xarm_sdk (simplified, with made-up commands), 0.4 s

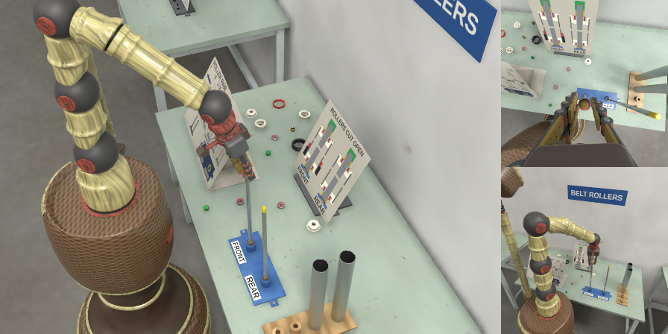R 471 -1 381, 22 17 -96, 63 -78 0, 27. Base. Camera 691 -1049 1539, -13 67 -73, 99 16 -3
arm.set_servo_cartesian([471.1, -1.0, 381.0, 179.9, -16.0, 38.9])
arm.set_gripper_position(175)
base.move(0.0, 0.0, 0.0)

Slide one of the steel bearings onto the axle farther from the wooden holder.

arm.set_servo_cartesian([469.0, -5.0, 378.1, 179.7, -28.3, 38.9])
arm.set_gripper_position(148)
